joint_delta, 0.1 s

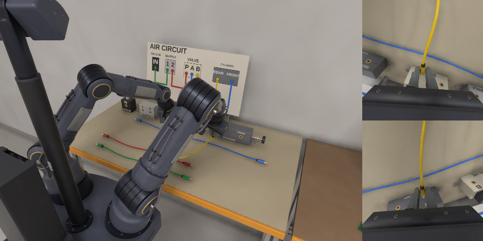R joints 13 23 9 99 -24 34 19, 550 -265 75, 42 11 -90, 15 97 19, 14. L joints 117 -57 132 84 23 38 25, 554 -66 74, 42 -10 -90, -14 97 -18, 14. Torso joints 502. Base. Camera -334 -563 728, 75 40 -53, 47 -89 -1

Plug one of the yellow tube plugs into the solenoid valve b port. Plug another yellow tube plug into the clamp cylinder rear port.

R530549536459520503420486 L543470519454560501400486 B500500500
